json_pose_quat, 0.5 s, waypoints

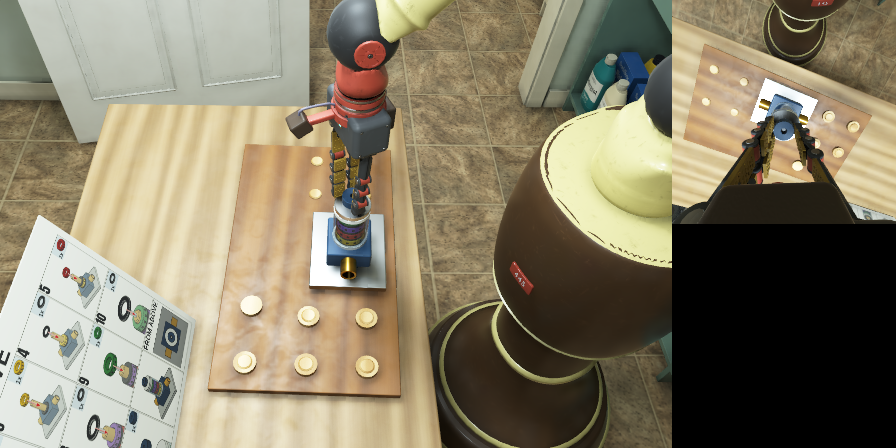R 490 -130 171, -1 1 -100, 2 100 1, 31. Camera 777 374 864, -28 -53 -80, -91 42 4
{"arm": {"position": [0.490, -0.130, 0.171], "rotation": [0.005, -0.011, -1.000, -0.004], "gripper": 0.031}}

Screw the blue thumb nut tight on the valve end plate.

{"arm": {"position": [0.489, -0.131, 0.171], "rotation": [0.004, 0.431, -0.902, 0.000], "gripper": 0.042}}
